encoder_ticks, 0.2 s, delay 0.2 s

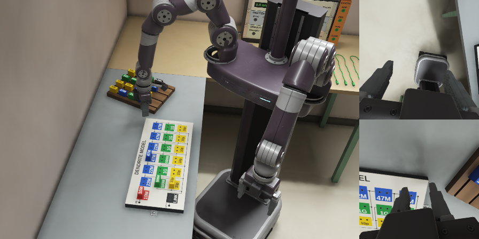R joints 51 27 71 72 2 10 -12, 255 -425 90, 0 1 -100, -65 -76 -1, 38. L joints 7 43 10 91 0 36 -7, 502 241 252, 0 0 -100, 0 -100 0, 94. Torso joints 828. Base. Camera 1270 464 1270, -61 -42 -67, -60 80 4
2626,2357,2859,2862,2068,2163,1908,38,2126,2542,2158,3082,2049,2459,1969,94,828,0,0,2048

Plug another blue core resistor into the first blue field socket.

2749,2379,2837,2844,2062,2184,1995,38,2126,2542,2158,3081,2048,2459,1970,94,828,0,0,2048
